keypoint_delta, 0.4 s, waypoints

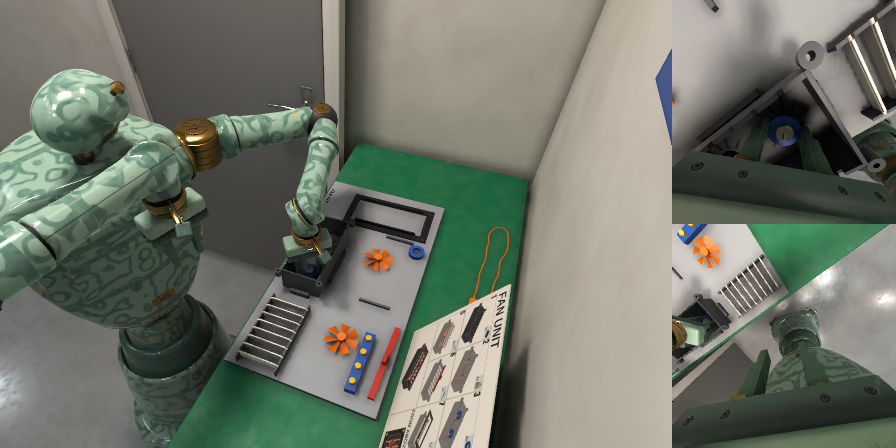R -289 625 547, 1 100 0, -68 1 -73, 40. L -75 880 710, 0 100 0, -95 0 -31, 41. Camera 918, 0 71 71, 100 1 0

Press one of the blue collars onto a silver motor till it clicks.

R500500500 L500502500487500497512500505
